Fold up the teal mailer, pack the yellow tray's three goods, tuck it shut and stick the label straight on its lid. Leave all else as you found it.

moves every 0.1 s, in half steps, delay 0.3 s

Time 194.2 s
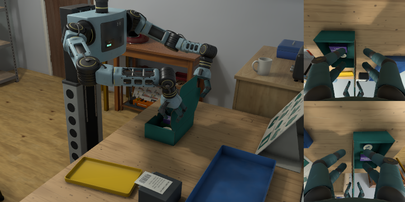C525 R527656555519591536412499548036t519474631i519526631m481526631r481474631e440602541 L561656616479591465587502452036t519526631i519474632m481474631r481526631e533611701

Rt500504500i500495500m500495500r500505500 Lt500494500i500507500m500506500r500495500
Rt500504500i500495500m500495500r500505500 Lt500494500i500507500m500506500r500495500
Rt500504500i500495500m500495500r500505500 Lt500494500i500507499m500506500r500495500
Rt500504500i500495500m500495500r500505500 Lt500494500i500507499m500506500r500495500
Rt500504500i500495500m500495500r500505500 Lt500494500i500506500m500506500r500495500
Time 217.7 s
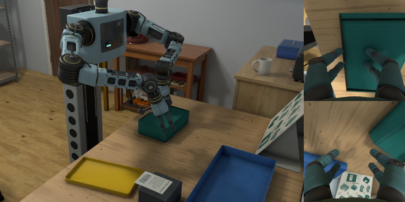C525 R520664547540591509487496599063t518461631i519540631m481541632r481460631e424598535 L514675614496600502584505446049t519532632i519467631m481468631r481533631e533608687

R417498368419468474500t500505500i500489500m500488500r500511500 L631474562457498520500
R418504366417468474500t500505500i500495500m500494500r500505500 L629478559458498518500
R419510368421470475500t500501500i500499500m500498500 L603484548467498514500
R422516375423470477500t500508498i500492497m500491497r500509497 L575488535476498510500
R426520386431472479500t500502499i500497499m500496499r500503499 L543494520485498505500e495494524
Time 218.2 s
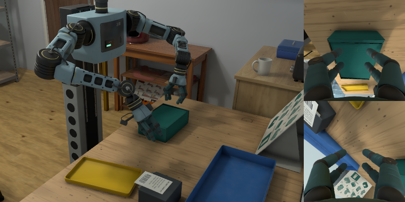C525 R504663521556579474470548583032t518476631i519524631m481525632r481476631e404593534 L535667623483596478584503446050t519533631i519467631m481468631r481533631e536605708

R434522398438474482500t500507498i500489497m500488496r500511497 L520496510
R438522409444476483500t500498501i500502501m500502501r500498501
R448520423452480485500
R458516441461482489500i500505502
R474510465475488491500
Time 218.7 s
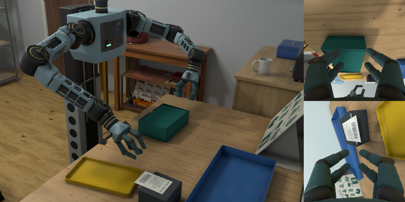C525 R489665495573550453468585541018t518482630i519517629m481516629r481484629e390592537 L547665628477590464584500446050t519533631i519467631m481468631r481533631e534604719

hold
hold
hold
hold
hold
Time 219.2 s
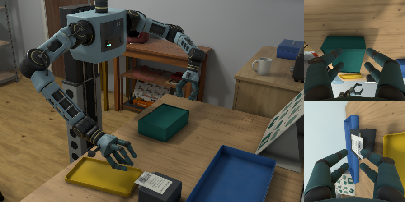C525 R482668485580535452471594519026t518479631i519521631m481521631r481479631e390595537 L547665628477591464585500447050t519533631i519467631m481468631r481533631e534603719

hold
hold
R501496504
hold
hold
R500498502
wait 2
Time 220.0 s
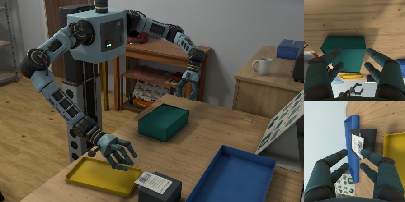C525 R483668486580534451471594519026t518479631i519521631m481521631r481479631e390595537 L547665628477591464585500447050t519533631i519467631m481468631r481533631e534603719

R505520497
R512544492498498500500
R523562484e553552498
R530564479
R539544477498500502500
R539522479
R532506482
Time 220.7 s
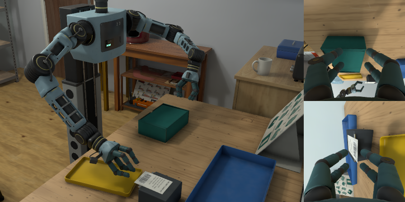C525 R485675483581534452471594518026t518479631i519521631m481521631r481479631e394600537 L547665628477591464585500447050t519533631i519467631m481468631r481533631e534603719

R525498486
R516498493
hold
hold
hold
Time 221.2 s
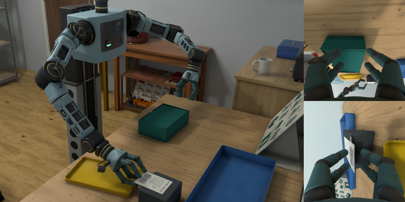C525 R492679479581534452470594517026t518479631i519521631m481521631r481479631e403607537 L547665628477591464585500447050t519533631i519467631m481468631r481533631e534603719

hold
Rt500505500i500495500m500495500r500504500
hold
Rt500505500i500495500m500495500r500504500
Rt500505500i500495500m500495500r500504500
Rt500505500i500495500m500495500r500504500
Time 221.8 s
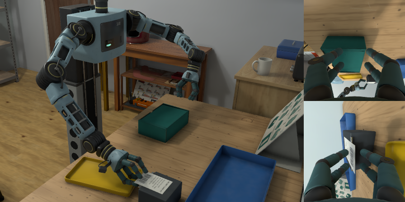C525 R493680479580534452470594517022t518481631i519519631m481519631r481481631e404607537 L547665628477591464585500447050t519533631i519467631m481468631r481533631e534603719

Rt500505500i500495500m500495500r500504500
Rt500505500i500495500m500495500r500504500
Rt500505500i500495500m500495500r500504500
Rt500505500i500495500m500495500r500504500
Rt500501500i500495500m500495500r500504500
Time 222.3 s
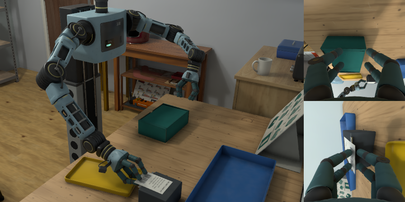C525 R493680479580534452470594517007t518489631i519512631m481512631r481486631e404607537 L547665628477591464585500447050t519533631i519467631m481468631r481533631e534603719

R497496504500500498500i500495500m500496500r500504501
R495492505499500496500i500499500m500499500r500504500
R491484506496500491500t500504499i500497499m500497499r500502499
R486472510492500488500t500508497i500493496m500492496r500507496
R481454513490500486500t500510496i500488494m500487493r500512494
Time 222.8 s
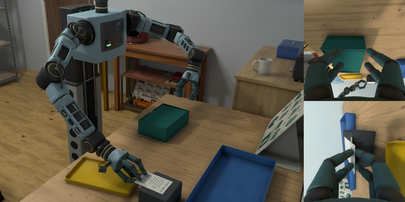C525 R493679479581534452471594517000t518491632i519507632m481506632r481491632e404607537 L547665628477591464585500447050t519533631i519467631m481468631r481533631e534603719

R477432514491500484500t500509496i500487493m500487493r500512494
R481418513492500486500
R486414511494500491500
R492428509
hold
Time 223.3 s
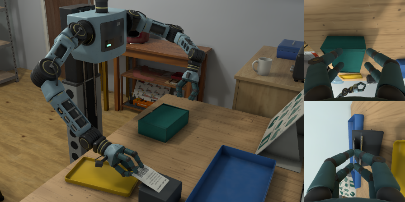C525 R490671480583524450479597512000t518494631i519506631m481505631r481493630e399604537 L547665628477591464585500447050t519533631i519467631m481468631r481533631e534603719

R497480504
hold
hold
hold
R503498529 Lt500494500i500506500m500506500r500494500
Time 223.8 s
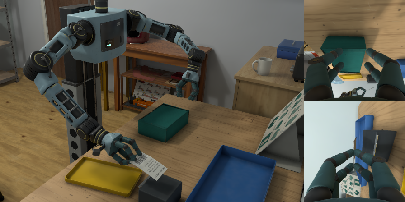C525 R488660481584521449482598510000t518494631i519506631m481505631r481493630e393597537 L547665628477591464585500447050t519533631i519467631m481468631r481533631e534603719

R509496559502500500500 Lt500488500i500512500m500512500r500488500
R517496603 Lt500488500i500512500m500512500r500488500
R523496637502500502500 Lt500487500i500513500m500512500r500488500
R525496657501500504500 Lt500489500i500512500m500512500r500488500
R525496666501500504500 Lt500494498i500509497m500509497r500491497
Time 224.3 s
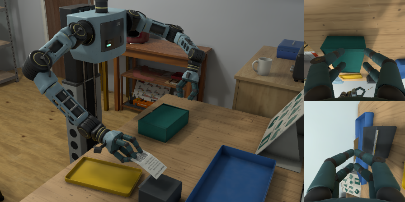C525 R489660487584521449482598511000t518494631i519506631m481505631r481493630e392597537 L547665628477591464585500447035t519525631i519474631m481474631r481526631e534603719

R527496670501500504500 Lt500496500i500505500m500504500r500496500
R527496670503500505500 Lt500494498i500508497m500507497r500492497
R527498670e538546501 Lt500487495i500518492m500517493r500483493
R527496670502500502500e552560506 Lt500497499i500504499m500504499r500496499
R527496668502500502500e563570512 Lt500494498i500510496m500510496r500491496
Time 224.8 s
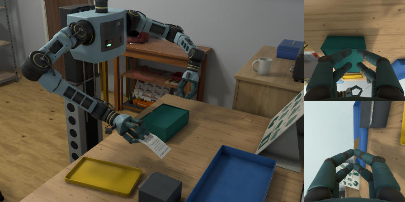C525 R495659519583524449480597512000t518494631i519506631m481505631r481493630e391597537 L547665628477591464585500447009t519513631i519487630m481487630r481513630e534603719

R527496668502500502500 L500498502t500505502i500494503m500494503r500506503
R525496668503502505500 Lt500505502i500494503
R525496668
R525496668 Lt500502501
R525498668502500502500e595596577
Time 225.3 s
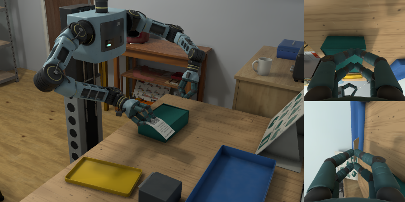C525 R502659554582526449477596514000t518494631i519506631m481505631r481493630e401610539 L547665628477591464585500447000t519509630i519493629m481492629r481508629e534603719

R525496668502500502500e598590592
R526498664503500505500 L496500497
R526512641505500507500 L487500481507500495500
R524528610507500507500 L475502459516502491500
R515540568506500509500 L454506420530502481500
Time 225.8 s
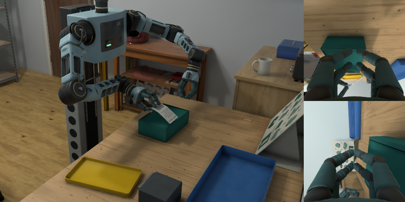C525 R508659588580529448475596515000t518494631i519505631m481505631r481493630e420630552 L548665628477591464585500447007t519512631i519489631m481488631r481512631e534603719

R506544534508498512500 L434512386544502474500
R496540511513498519500 L422516365549500469500
R489536504517498526500 L418522362547500468500
R487526506519498528500 L430526389533500476500
R489518506517500528500 L444528420519500485500
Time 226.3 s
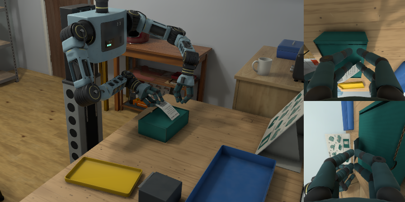C525 R512666607578536449469593519000t518494631i519505631m481505631r481493630e431640568 L540667615486597481584501445007t519512631i519489631m481488631r481512631e536604704

R493508507512500521500 L466522457
hold
hold
hold
hold
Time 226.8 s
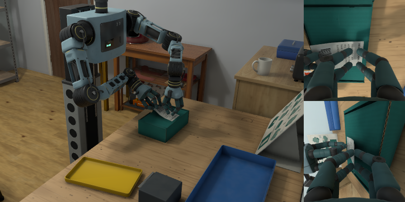C525 R510671607570555455454584529000t518494631i519505631m481505631r481493630e430641569 L528672596499600500584501446007t519512631i519489631m481488631r481512631e528604673

hold
hold
R498500500
R498502498
hold
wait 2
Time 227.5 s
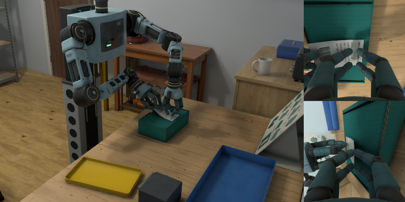C525 R510671607570556455453583530000t518494631i519505631m481505631r481493630e430641569 L528672596500600500584500446007t519512631i519489631m481488631r481512631e528604672

hold
R500498502t500504498i500494497m500494497r500506497 L498500502
Rt500499500i500500501m500501500r500501500 L498502502e501494496
Rt500498500i500502500m500502500r500498500
R498496500t500496500i500504500m500504500r500495500 L498502502
Rt500490500i500511499m500511500r500488500 L498504502
Rt500479499i500522499m500526499r500478500
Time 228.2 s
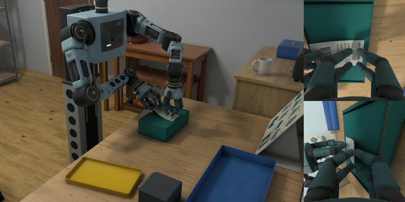C525 R510671607570556455453583530000t518493631i519506631m481505631r481493630e430641568 L528673596500600500584500446007t519512631i519489631m481488631r481512631e528604672

R500496502t500478500i500523500m500532498r500479501 L498504502
Rm500529497r500485500 L498504502
R500496502m500521497 L497504504
L497504504
R498498502m500509499 L497504504
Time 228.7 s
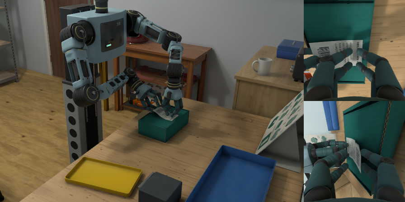C525 R510671607570556455453583530035t518474631i519525631m481527631r481474631e430640568 L528673596500600500584500446007t519512631i519489631m481488631r481512631e528604672

Rm500507500 L498504502
R498498502m500505501 L498504502
Rm500504502 L498504502
R500498502m500502502 L498506502
R500498500m500501502 L498508502
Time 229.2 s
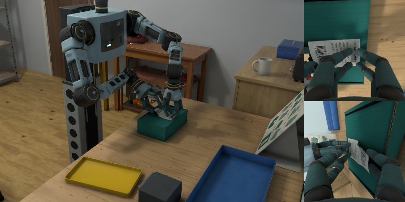C525 R511670607570556455453583530050t518467631i519533631m481540628r481467631e430640568 L528675596500600500584500446007t519512631i519489631m481488631r481512631e528604672

Rm500500502 L498510502
Rm500498502 L498510502
Rm500497501
Rm500497501
Rm500496500
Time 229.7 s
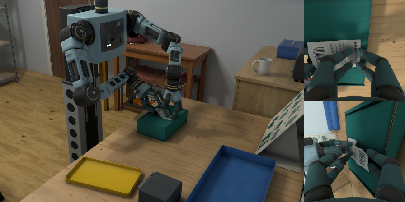C525 R510669607570556455452583530050t518467631i519533631m481540631r481467631e430640568 L527676596500600500584500446007t519512631i519489631m481488631r481512631e527605672

Rm500496500
Rm500496500 Lt500501501r500501501
hold
Rm500498500
hold
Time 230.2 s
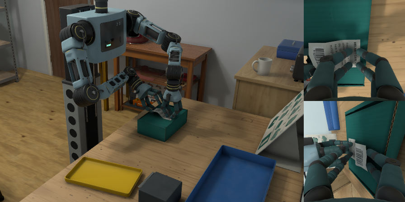C525 R511670607570556455453583530050t518467631i519533631m481535632r481467631e430640568 L528676596500600500584500446007t519511631i519488631m481488631r481512631e527605671

Rm500499499
Lt500502501
hold
hold
R495500503
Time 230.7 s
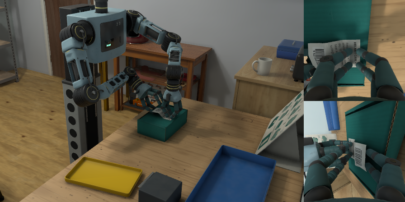C525 R511669607570556455453583530050t518467631i519533631m481532632r481467631e430640568 L528676596500600500584500446007t519511631i519488631m481488631r481512631e527605671

R493498505 Lr500502501
R491498506m500501500
R488498508
R488498510
R486498511502500498500m500501500
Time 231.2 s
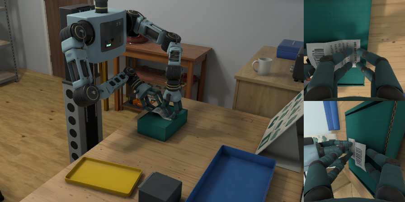C525 R510669607570556455453583530050t518467631i519533631m481532631r481467631e430640568 L527676596500600500584500446007t519512631i519488631m481488631r481512631e527605671

R481498513 Lt500503502
R477498514m500502500 Lt500504502
R479498514 Lr500504502
R481498515500500502500 Lr500503501
Lt500505501
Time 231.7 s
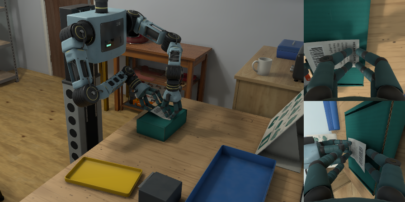C525 R508669609570555455454583530050t518467631i519533631m481532631r481467631e429641569 L527676597500600500584500446007t519511631i519488631m481488631r481510630e527605671

hold
Lt500506502
R498500502 Lr500504501
hold
Rm500499500
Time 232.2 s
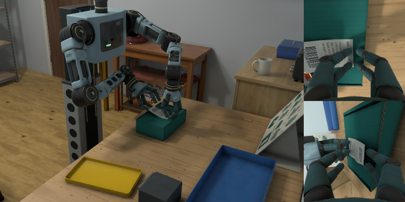C525 R505669611570556455453583530050t518467631i519533631m481533631r481467631e429642570 L527676597500600500584500446007t519511631i519488631m481488631r481511631e527605671

hold
hold
R496500501 Lt500505502
R493500503
R493500505
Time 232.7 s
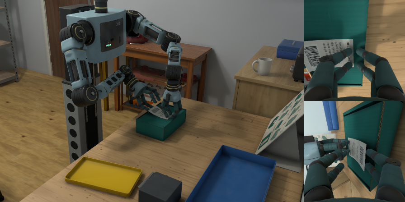C525 R505669611570556455453583530050t518467631i519533631m481533631r481467631e429642570 L527676597500600500584500446007t519512631i519488631m481488631r481512631e527605671

R493500505
Lt500506502r500503502
hold
hold
hold
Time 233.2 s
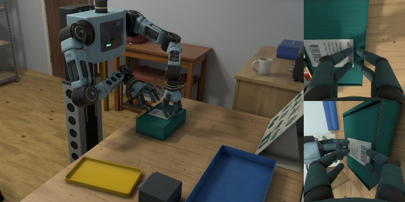C525 R504669612570556455453583530050t518467631i519533631m481533631r481467631e428642570 L527676597500600500584500446007t519512631i519488631m481488631r481512631e527605671

R483490495 L500506502
R465482483 L500504502r500504501
R438474450 L500498502
R427472413503500505500 L500490502
R442478375509500516500e420422385 L493486507
R471486356517498530500 L483484513t500501500r500498499
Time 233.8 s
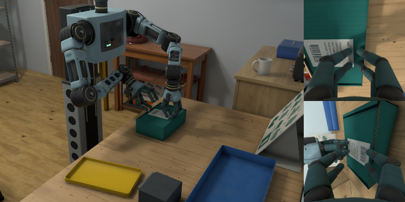C525 R501668611570556455453583530050t518467631i519533631m481533631r481467631e427642569 L527676597500600500584500446008t519512631i519488631m481488631r481512631e527605672

R495494358520498534500 L466488526500498500500t500496499
R505496381520498534500 L454494536t500495498r500497499
R507496422514500523500 L443498542500498500500
L437500543
L440502539
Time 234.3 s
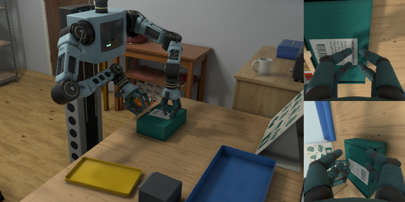C525 R492665587562568461442573536050t518467631i519533631m481533631r481467631e411626548 L525674598500600500584500446012t519516632i519488631m481488631r481514631e529604674

L449506533
L465514522
L481520513
L493518505
L498512502
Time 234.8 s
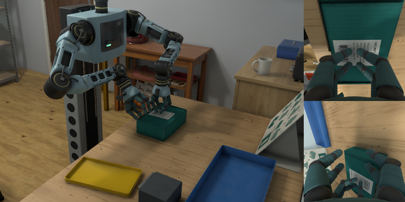C525 R492665577555576466435564540050t518467631i519533631m481533631r481467631e408618542 L513674606500600499585499447008t519512631i519488631m481488631r481512631e531606680

hold
hold
hold
Lt500500501
L498506502
hold
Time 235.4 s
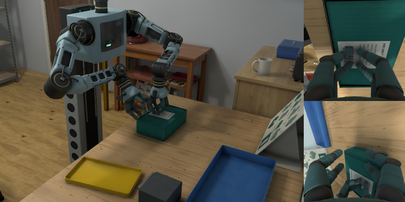C525 R492665577555576466435565540050t518467631i519533631m481533631r481467631e408618543 L511676607500600500585500447007t519512631i519488631m481488631r481512631e530607680

L497508504r500501501
Lt500501501
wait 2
L499488504
L504468511497500504500
L525452539490500508500
L549448575481500513500e536472619
R497498504500500500500 L571454609472500517500t500500499
L583460630466498520500r500500499
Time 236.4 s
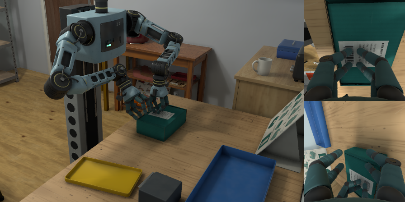C525 R492665577555576466435564540050t518467631i519533631m481533631r481467631e408618542 L512674608499600499585500447008t519512632i519488631m481488631r481512632e531607681

L587464639463498521500
L588466637463498521500
L580468623468500518500
L568474603473500515500
L544482567482500511500
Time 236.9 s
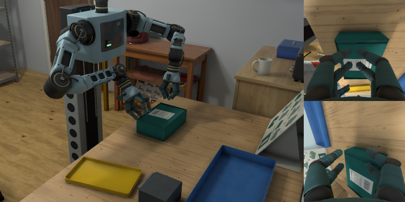C525 R492665577555577466435564540050t518467631i519533631m481533631r481467631e408618542 L527665630486597478585500447008t519512631i519488631m481488631r481512631e536602714

hold
hold
hold
hold
hold
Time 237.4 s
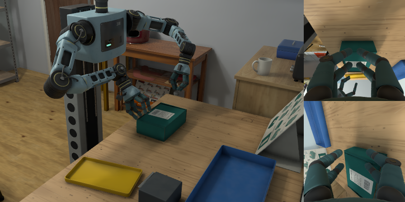C525 R492665577555577466435564540050t518467631i519533631m481533631r481467631e408618542 L538661646478590463585500447008t519512631i519488631m481488631r481512631e528597738

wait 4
Lt500512500i500487500m500487500r500512500
Lt500516500i500484500m500484500r500516500
hold
hold
Lt500502500r500503500
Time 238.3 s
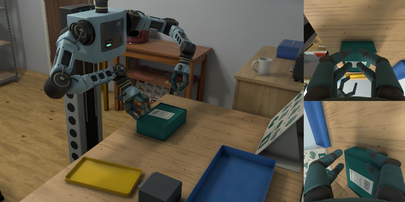C525 R492665577555577466435564540050t518467631i519533631m481533631r481467631e408618542 L538661646478590464585500448013t519515631i519486631m481486631r481514631e528597738

hold
hold
hold
R499488465
R499476431
R498466404
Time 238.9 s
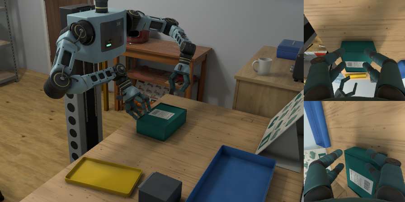C525 R492665577555577466435564540050t518467631i519533631m481533631r481467631e408618542 L538661646478590464585500448040t519528631i519472631m481472631r481528631e528597738

R498464402 L496500499
R497472428
hold
hold
hold
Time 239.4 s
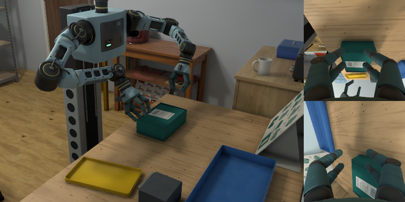C525 R492660562555577466435564541050t518467631i519533631m481533631r481467631e401608538 L538661646478590464585500448040t519528631i519472631m481472631r481528631e528597738

hold
hold
hold
hold
hold
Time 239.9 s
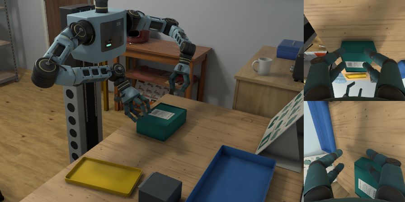C525 R492659559555577466435564540050t518467631i519533631m481533631r481467631e398604537 L538661646478590464585500448040t519528631i519472631m481472631r481528631e528597738

hold
hold
hold
hold
hold
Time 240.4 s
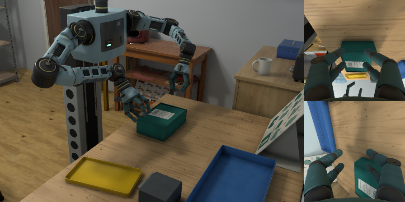C525 R492659559555577466435564540050t518467631i519533631m481533631r481467631e398604537 L538661646478590464585500448040t519528631i519472631m481472631r481528631e528597738

done
